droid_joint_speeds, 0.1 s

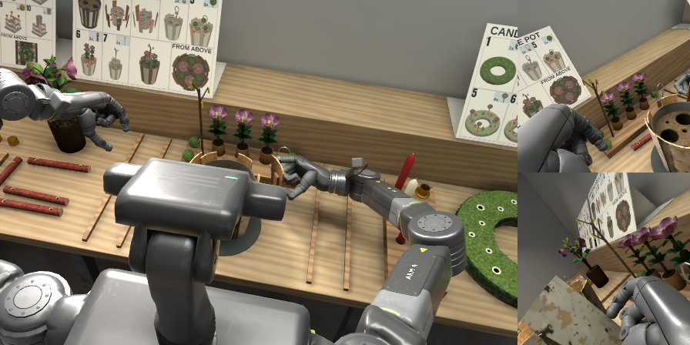R joints 83 30 -115 57 20 65 138, 519 -51 1009, -58 79 -18, 78 61 14, 28, tips 16 17 109, 16 76 109, 7 45 63, -10 43 56, -22 42 51. L joints 87 82 -60 115 104 -63 23, 420 286 1179, 4 -39 -92, -94 28 -17, 26, tips 15 -18 124, 15 -75 125, 7 -44 74, -10 -40 66, -22 -39 59. Torso joints 327. Base. Camera -194 -88 1796, 68 8 -73, 17 -98 6

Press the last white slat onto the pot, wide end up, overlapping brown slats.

[-0.23, -0.02, 0.13, 0.17, 0.32, -0.35, 0.14, 0.86, 0.000, 0.000, 0.000, 0.000, 0.000, 0.000, 0.000, 0.000, 0.000, 0.000, 0.000, 0.000, 0.000, 0.000, 0.000, 0.00, 0.00, 0.00, 0.00, 0.00, 0.00, 0.00, 0.72, 0.000, 0.000, 0.000, 0.000, 0.000, 0.000, 0.000, 0.000, 0.000, 0.000, 0.000, 0.000, 0.000, 0.000, 0.000, 0.000, 0.000, 0.000, 0.00]
